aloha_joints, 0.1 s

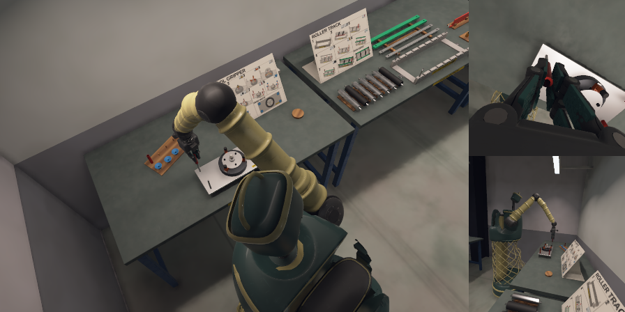R joints 143 -10 1 107 13 -35 -2, 719 -143 1042, 1 -1 -100, -3 -100 1, 11. Torso joints 708. Base. Camera -115 219 2289, 45 -33 -83, -70 -71 -11
[2.494, -0.182, 0.011, 1.873, 0.228, -0.619, -0.041, 0.10, 0.708, 0.000, 0.000, 0.000]

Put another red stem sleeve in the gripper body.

[2.482, -0.181, 0.012, 1.874, 0.228, -0.605, -0.041, 0.00, 0.708, 0.000, 0.000, 0.000]
